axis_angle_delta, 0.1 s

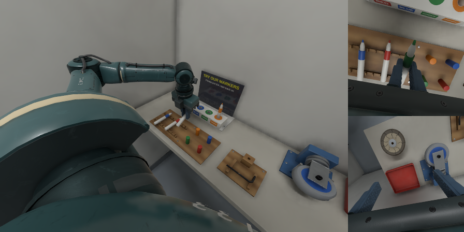R 508 -204 266, 0 0 -100, 0 100 0, 110. L 407 384 85, 15 1 -99, 9 -100 0, 15. Base. Head 51 41. Camera 82 66 478, 47 59 -66, 78 -62 0

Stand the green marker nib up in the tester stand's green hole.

right position: 0.0 0.0 0.0
left position: 1.7 -0.5 1.2; rotation: 0.09 -1.00 0.01 9.3; gripper: 0.0
base: 0.0 0.0 0.0
